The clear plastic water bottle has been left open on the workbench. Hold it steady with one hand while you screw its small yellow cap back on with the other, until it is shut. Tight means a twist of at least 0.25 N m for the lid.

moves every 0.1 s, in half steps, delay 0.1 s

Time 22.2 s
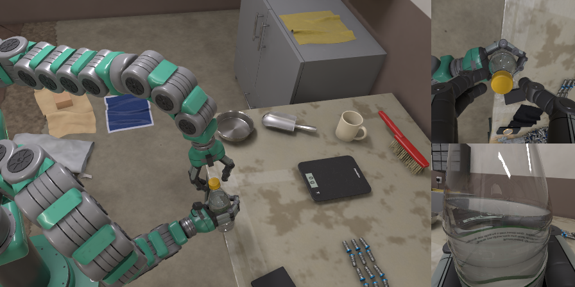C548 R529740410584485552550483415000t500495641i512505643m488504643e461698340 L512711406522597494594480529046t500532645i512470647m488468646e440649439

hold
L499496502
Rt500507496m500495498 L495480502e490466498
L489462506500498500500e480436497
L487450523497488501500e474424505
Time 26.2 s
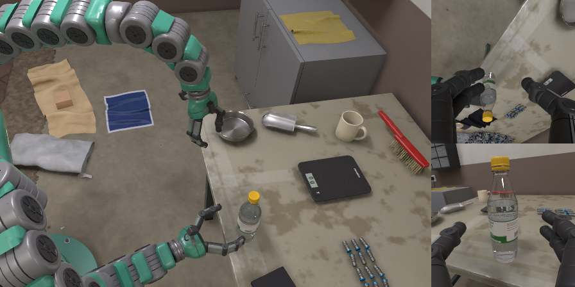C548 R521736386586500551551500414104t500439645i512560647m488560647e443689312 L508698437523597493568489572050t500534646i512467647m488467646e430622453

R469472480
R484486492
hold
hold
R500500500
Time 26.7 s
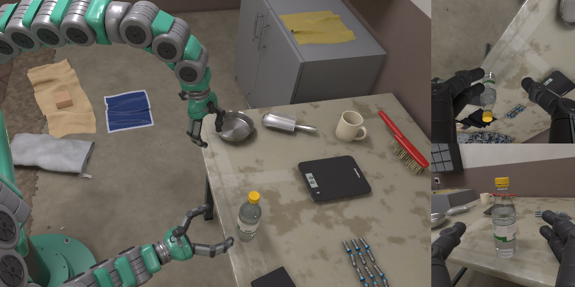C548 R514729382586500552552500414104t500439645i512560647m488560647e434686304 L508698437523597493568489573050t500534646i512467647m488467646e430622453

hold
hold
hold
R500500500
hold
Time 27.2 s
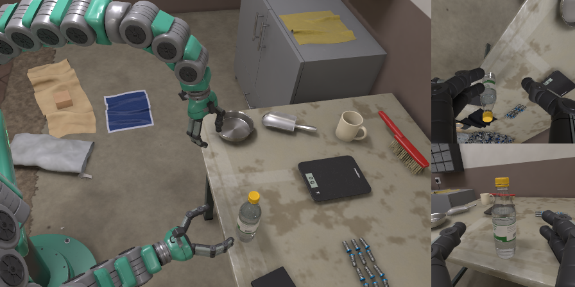C548 R514729382585500552552500415104t500439645i512560647m488560647e435686304 L508698437523597493568489572050t500534646i512467647m488467646e430622453

hold
hold
hold
hold
hold
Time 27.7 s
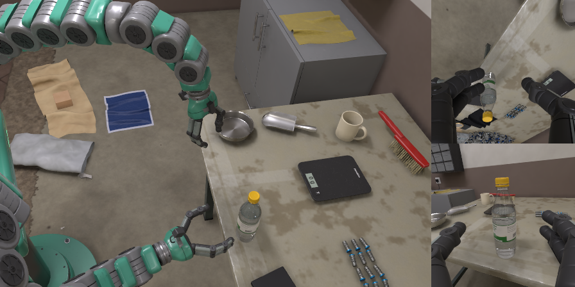C548 R514729382585500552552500415104t500439645i512560647m488560647e435686304 L508698437523597493568489572050t500534646i512467647m488467646e430622453

done
